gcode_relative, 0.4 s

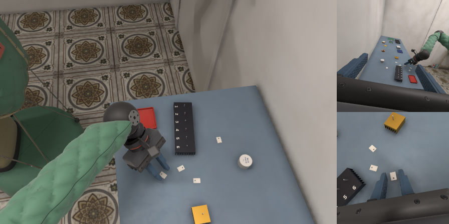R 604 -474 28, 42 -42 -81, -70 -71 0, 26. L 829 -4 312, -6 -100 -7, -100 7 -3, 110. Camera 544 -732 778, 13 51 -85, 98 -17 5

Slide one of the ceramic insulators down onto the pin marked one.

T1 G91 G1 X0.8 Y-0.4 Z-8.6
